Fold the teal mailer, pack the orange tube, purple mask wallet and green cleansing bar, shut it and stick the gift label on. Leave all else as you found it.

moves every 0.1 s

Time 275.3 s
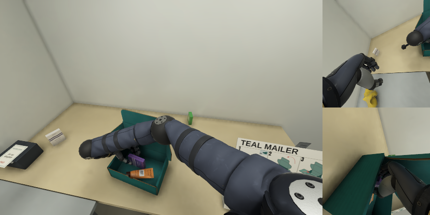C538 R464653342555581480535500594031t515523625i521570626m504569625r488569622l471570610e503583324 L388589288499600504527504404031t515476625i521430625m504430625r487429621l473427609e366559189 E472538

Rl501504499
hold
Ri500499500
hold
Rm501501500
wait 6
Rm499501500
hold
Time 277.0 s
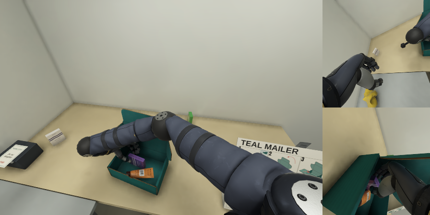C538 R464647342555581480534500594032t515523625i521570626m504571625r487570622l472572609e503579326 L388588288499600504527504404031t515476625i521430625m504430625r487429621l473427609e366559189 E472538

R499464497e498465508
R499455493e498456507
R500450488499500500500t500497500i500504500m500503500r500504499l500504500e498447505
R506449480499497501500t500494500i500507500m500506500r500506499l500507500e502438503
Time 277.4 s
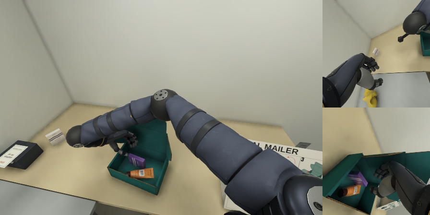C538 R464628338554582480534500594034t515522625i521571626m504571625r487572622l472574609e503561329 L388589288499600504527504404031t515476625i521430625m504430625r487429621l473427609e366559189 E472538

R513450472499494501500r500506500e506433499
R522451468499492502500e514436498
R526452469499490503500e522438496
R530451475498487503500e530444496
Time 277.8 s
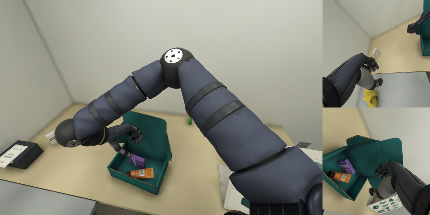C538 R473607326553584488520502598043t515518625i521576626m504576625r487577622l472579609e509533328 L388589289499600504527504404031t515476625i521430625m504430625r487429621l473427609e366559190 E472538

R532450482498485503500e538445493
R535450493498484503500e548447490
R537451505498482503500e559448486
R538456518498480503500e571462489
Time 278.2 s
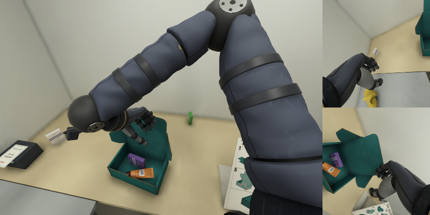C538 R488586325551586499494504600043t515518625i521576626m504576625r487577622l472579609e530510324 L388589289499600504527504404031t515476625i521430625m504430625r487429621l473427609e366559190 E472538

R538463529499479504500e579483495
R537472539499479504500
R535480545499480503500
R534489550499480502500
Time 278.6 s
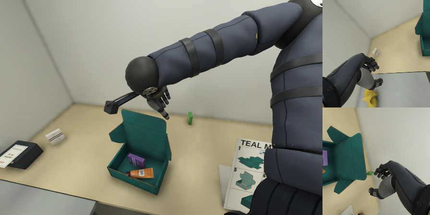C538 R503575343544589512464505593043t515518625i521576626m504576625r487577622l472579609e565509323 L388588288499600504527504404031t515476625i521430625m504430625r487429621l473427609e366559189 E472538

R532497552499480502500
R531503552500480503500
R530510552500481503500
R530516552500481502500
